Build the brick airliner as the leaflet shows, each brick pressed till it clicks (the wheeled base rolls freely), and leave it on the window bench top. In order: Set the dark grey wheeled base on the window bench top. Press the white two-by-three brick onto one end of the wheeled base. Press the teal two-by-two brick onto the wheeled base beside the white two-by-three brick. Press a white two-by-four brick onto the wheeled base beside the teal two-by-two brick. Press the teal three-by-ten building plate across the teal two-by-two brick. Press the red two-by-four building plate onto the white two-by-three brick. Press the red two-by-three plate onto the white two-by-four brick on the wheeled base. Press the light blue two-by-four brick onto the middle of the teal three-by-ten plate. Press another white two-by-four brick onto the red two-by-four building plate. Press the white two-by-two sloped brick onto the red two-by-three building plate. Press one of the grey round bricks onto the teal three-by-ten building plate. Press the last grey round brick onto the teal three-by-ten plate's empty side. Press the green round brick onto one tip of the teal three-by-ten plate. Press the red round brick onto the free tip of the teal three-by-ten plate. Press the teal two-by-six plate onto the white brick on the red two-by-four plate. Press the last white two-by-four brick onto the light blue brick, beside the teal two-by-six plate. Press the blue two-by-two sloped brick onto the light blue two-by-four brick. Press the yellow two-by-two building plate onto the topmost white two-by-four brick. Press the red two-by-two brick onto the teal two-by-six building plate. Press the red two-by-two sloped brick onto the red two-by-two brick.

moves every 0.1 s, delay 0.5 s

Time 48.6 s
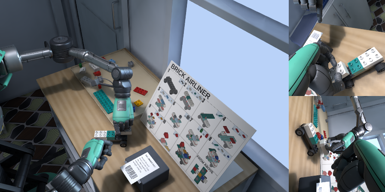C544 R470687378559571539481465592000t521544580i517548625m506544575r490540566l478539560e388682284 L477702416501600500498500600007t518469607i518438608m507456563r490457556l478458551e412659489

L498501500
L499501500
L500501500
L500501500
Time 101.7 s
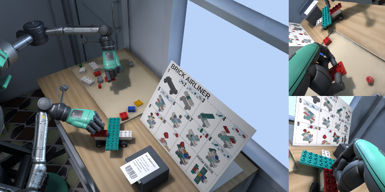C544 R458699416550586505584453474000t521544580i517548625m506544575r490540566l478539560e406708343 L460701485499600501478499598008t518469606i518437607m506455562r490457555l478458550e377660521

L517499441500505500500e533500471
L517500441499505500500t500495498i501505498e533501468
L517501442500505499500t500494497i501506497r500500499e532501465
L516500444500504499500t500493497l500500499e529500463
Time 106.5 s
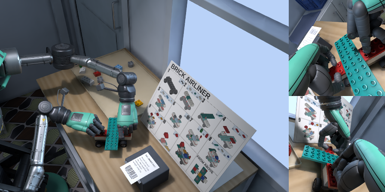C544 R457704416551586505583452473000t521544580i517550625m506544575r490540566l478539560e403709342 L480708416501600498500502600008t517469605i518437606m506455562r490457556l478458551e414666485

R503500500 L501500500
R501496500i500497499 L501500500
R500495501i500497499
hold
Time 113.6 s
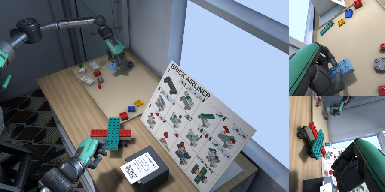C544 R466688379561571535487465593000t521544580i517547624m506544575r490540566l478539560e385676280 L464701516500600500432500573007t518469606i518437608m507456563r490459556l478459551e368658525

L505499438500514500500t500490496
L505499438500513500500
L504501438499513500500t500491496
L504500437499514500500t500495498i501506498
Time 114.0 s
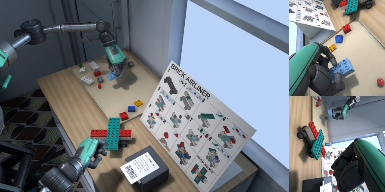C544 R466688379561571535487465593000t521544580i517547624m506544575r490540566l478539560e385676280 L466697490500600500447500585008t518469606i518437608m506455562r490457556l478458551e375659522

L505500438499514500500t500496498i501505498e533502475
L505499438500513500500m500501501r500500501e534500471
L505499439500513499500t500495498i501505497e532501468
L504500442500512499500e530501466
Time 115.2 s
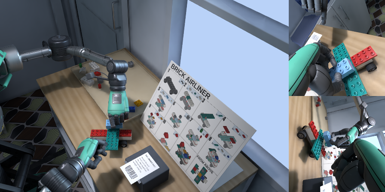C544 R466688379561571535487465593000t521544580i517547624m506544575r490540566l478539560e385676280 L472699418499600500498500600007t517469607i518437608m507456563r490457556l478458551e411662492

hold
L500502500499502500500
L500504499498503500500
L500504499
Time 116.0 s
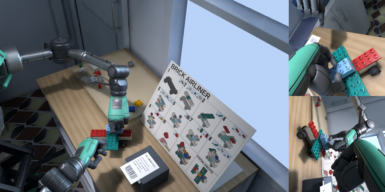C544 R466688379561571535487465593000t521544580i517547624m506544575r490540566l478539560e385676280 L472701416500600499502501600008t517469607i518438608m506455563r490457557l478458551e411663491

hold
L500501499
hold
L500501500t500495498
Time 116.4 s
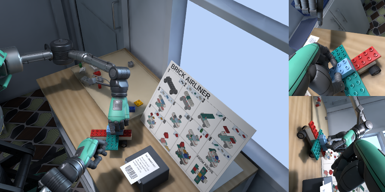C544 R466688379561571535487465593000t521544580i517547624m506544575r490540566l478539560e385676280 L472702416500600498503502600008t517469607i518438608m506455563r490457557l478458551e411664491

L500501501
hold
hold
Lt500494498i501506497r499500499
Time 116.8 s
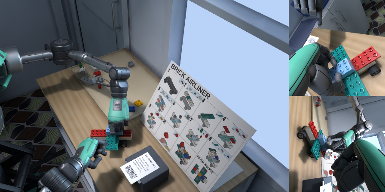C544 R466688379561571535487465593000t521544580i517547624m506544575r490540566l478539560e385676280 L472702415500600498503502600008t517469607i518438608m506455563r490457557l478458551e411664491

Lt500493497i501507496m500500499
Lt501492497i502508496
Lt501491496
L500502500t501490496i502510495
L500504500
L500507500
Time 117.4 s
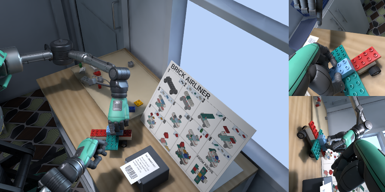C544 R466688379561571535487465593000t521544580i517547624m506544575r490540566l478539560e385676280 L472702415500600498503502600008t517469607i518438608m506455563r490457556l478458551e411664491

L500510500
L500513500
L500515500
L500518500
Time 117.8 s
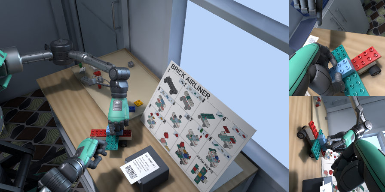C544 R466688379561571535487465593000t521544580i517547624m506544575r490540566l478539560e385676280 L472702415500600498503502600008t518469607i518437608m506455563r489457556l478458551e411664491

L500521500
L500520500
L500521500
L500519500
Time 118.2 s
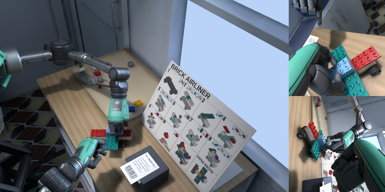C544 R466688379561571535487465593000t521544580i517547624m506544575r490540566l478539560e385675280 L472703415500600498503502600008t518469606i518437607m506455563r489457556l478458551e411665491

L500510500
L500502500
L501500500
hold
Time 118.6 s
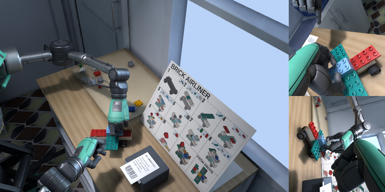C544 R465688379561571535487465593000t521544580i517547624m506544575r490540566l478539560e385676280 L472704416501600497503503600008t518469605i518437606m506455563r489457556l478458551e411665491

L499501500
hold
hold
hold
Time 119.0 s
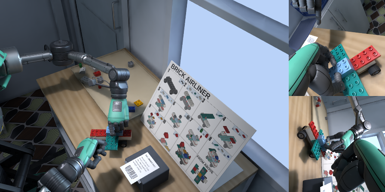C544 R466689379561571535487465593000t521544580i517547624m506544575r490540566l478539560e385676280 L472703415500600498503502600008t518469606i518437607m506455563r489457556l478458551e411665491

R502500504500502505500 L500500500t501493497i501506497
R504499510500505510500 L500499500t500498499i500502499
R506498517501507516500 Lt500501500i500499500
R507498521502508521500 L500497501t500502500i500498500
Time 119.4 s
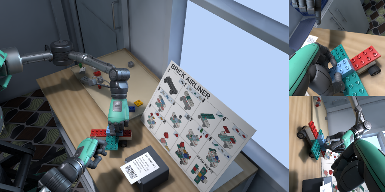C544 R466688379561571535487465593000t521544580i517547624m506544575r490540566l478539560e385676280 L472703415500600498503502600008t518469606i518437608m506455563r489457556l478458551e411665491

R508498525504509524500 L498490504t500503501i500498500
R509499526506510526500 L495483510500502500500t500502500e497490507
R509499527508511526500 L488486525500505500500i500499500m500501503r500501502l500501502e490492517
R509499527510511525500 L481493540500507500500m500502507r501503504l500501503e481498527
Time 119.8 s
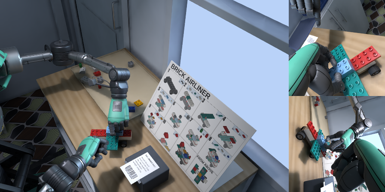C544 R467688381557575534492464593000t521544580i517547624m506544575r490540566l478539560e388676282 L472703415500600499503501600008t517469607i518437608m506455563r489457556l478458551e411665491

R508500527513511524500 L475499550500509501500m500502507r500502506l501503504e475502532
R508502526515511523500 L474500555500510501500m500501507r500501504l501501505e472501532
R508504525517510521500 L473500556500510501500m500500505r500500502e471500530
R508505524518510519500 L473500556501510500500r500500502l500500503e469498528
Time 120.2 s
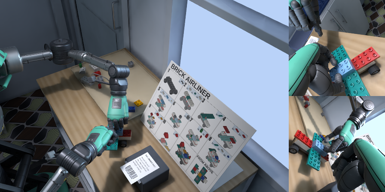C544 R470688392529590533520460590000t521544580i517547624m506544575r490540566l478539560e402679294 L471698418500600498505502600011t517472607i518435608m506455563r489457556l478458551e409662494

R507508522518510517500 L472500556501511500500m500499502r500500502e469497525
R505511519517508514500 L473499556500511501500r500500502l500500502e469497522
R503514514513506510500 L473500556500510501500r500500502e470496519
R503515509509505506500 L473500556501510501500m500500501r500500502
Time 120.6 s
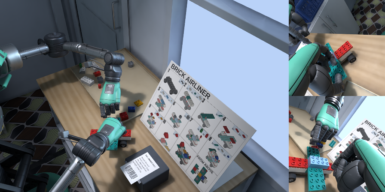C544 R472689404503588548548457577000t521544580i517547624m506544575r490540566l478539560e408684302 L461698440500600498518502598010t517472606i518435608m506457571r490460562l479461556e397663508

R501510505 L473501556501510501500r500500502l501500501
L473504556500511501500
L473508556500511500500
L474512554501510500500
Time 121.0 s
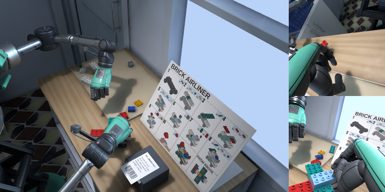C544 R474692413491573568567454558000t521544580i517547624m506544575r490540566l478539560e407691307 L450698463500600499532501595011t517472606i518435608m507456574r490460564l478461559e384661518

L477518548501508500500
L481523539501507501500
L488525525501505501500
L494522513
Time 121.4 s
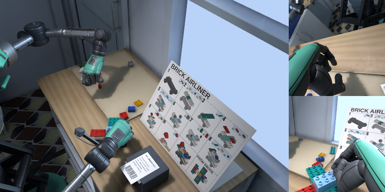C544 R475695415491568572570453553000t521544580i517547624m506544575r490540566l478539560e406693308 L438699486500600499546501589011t517472606i518435608m507456574r490460566l479461560e371660523

L498513505500501500500
L499505501
hold
hold
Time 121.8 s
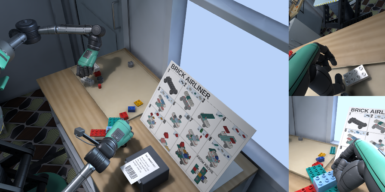C544 R475695415491569572570453553000t521544580i517547624m506544575r490540566l478539560e406693308 L430705503500600500555500584011t517472606i518435608m507456574r490460566l479461560e365659525

L501506499
L501512499
L501513499
L500510500
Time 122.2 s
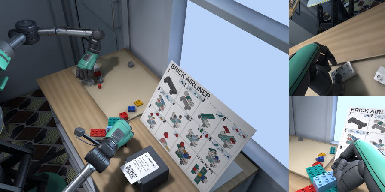C544 R475695415491569572570453554000t521544580i517547624m506544575r490540566l478539560e406693308 L428712507500600500557500582011t517472606i518435608m507456574r490460566l479461560e364660525

L500506500501499500500
hold
L500501500500500500500
hold
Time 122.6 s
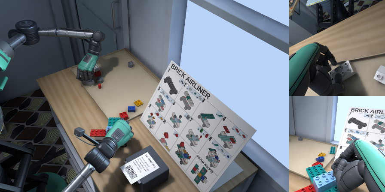C544 R475695415491569572570453554000t521544580i517547624m506544575r490540566l478539560e406693308 L429715506500600500557500582011t517472606i518435608m507456574r490460566l479461560e364661525

Li500502501
Li500504500
hold
Li500504500
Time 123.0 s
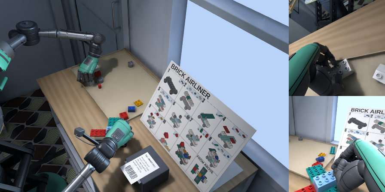C544 R475695415491569572570453554000t521544580i517547624m506544575r490540566l478539560e406693308 L429717506500600500556500583011t517472606i518435607m507456574r490460566l479461560e364661525

Lt500498500i500501500
L500501501t500494498i500504498m500500498r500500498l500500498
Lt500491497i501507497m500500497r500500497
Lt501491496i502509496l501500497
Lt501491496m500500497r500500497
Lt501491496m500500497r500500497l501500497
Lm500500497
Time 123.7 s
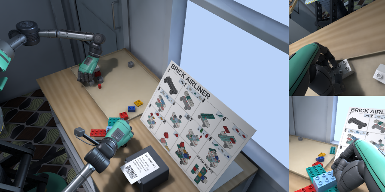C544 R475695415491569572570453553000t521544580i517547624m506544575r490540566l478539560e406693308 L429717506500600500556500583009t518471606i518438607m507456574r490460566l479461560e364661525

Lm500500497r500500497l500500498
Lt501491496m500500497r500499497l500500498
hold
L499498500m500500497r500499497l500499498
L499489500
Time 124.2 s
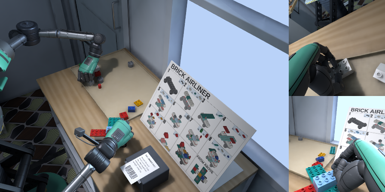C544 R475695415491569572570453553000t521544580i517547624m506544575r490540566l478539560e406693308 L429717506500600500556500583008t517470606i518438607m507456570r490460562l479461556e365661525

L500477498t501493496i501508496m500500497r500499498l500499498
L503466490500498500500m500499498
L506460479500496500500t501492496r499499499l500499499
L510463464500493500500m500499499r499499499l500499499e508492499
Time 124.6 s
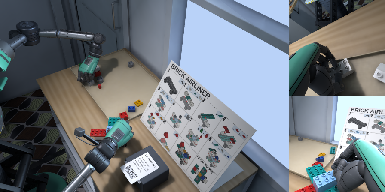C544 R475695415491569572570453553000t521544580i517547624m506544575r490540566l478539560e406693308 L429717506500600500556500583008t517470606i518438608m507456566r490459559l479460554e365661525

L513470453500491500500i502509496r499498499e513495497
L515478446500490500500t501491496e517500495
L515485443500490500500r500499500e521502493
L515492442500489500500e523502492
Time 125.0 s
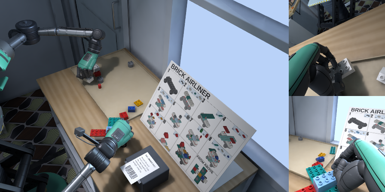C544 R475695415491569572570453554000t521544580i517547624m506544575r490540566l478539560e406693308 L429709505500600500555500583007t518469607i518438608m507456563r490459557l478459552e364660525

L516495441500489500500
L517498441499489500500
L517500441499489499500
L516501441500489499500
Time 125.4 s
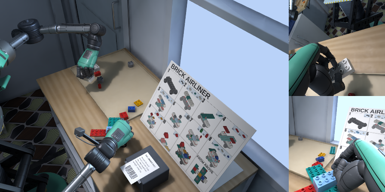C544 R475695415491569572570453553000t521544580i517547624m506544575r490540566l478539560e406693308 L435695484500600501544499590008t518469607i518438608m507455563r489457556l478458551e372658523

L516500441500488499500e529501482
L517501441499489499500e530499479
L517501442499489499500
L515501446500490499500
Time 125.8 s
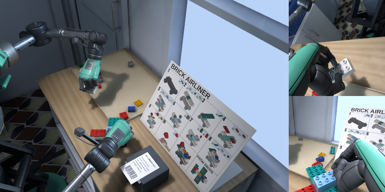C544 R475695415491569572570453554000t521544580i517547624m506544575r490540566l478539560e406693308 L442693459499600501529499596008t518469607i518438608m507455563r490457556l478458551e383660518

L513502453500491499500
L510506465499493499500
L507509478499495499500
L504507490
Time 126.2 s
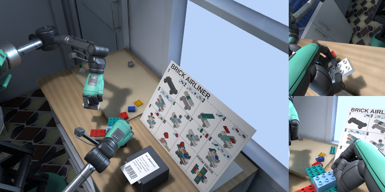C544 R475695415491569572570453554000t521544580i517547624m506544575r490540566l478539560e406693308 L449693435499600501514499599008t518469607i518438608m507455563r490457556l478458551e396661509

L501503497
hold
hold
R501500500501490501500 L502505501
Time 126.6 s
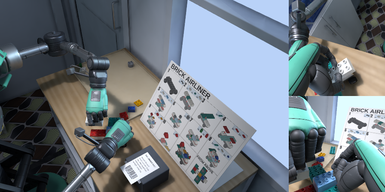C544 R475695415491569572570453553000t521544580i517547624m506544575r490540566l478539560e406693308 L454694418499600501503499600008t518469607i518438608m507455563r490457556l478458551e403661502

R502501500502482501500 L503510501499501499500e500501500
R501500501502486500500 L503513501
R500500500 L502512501
R499500499500499500500 L501507500
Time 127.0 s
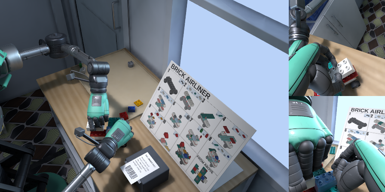C544 R475695415491569572570453554000t521544580i517547624m506544575r490540566l478539560e406693308 L455696415500600500501500600008t518469607i518438608m507455563r490457556l478458551e404662501

R499501499 L501503499
R500502500 L501502499
R500502500 L501502500
R500502500
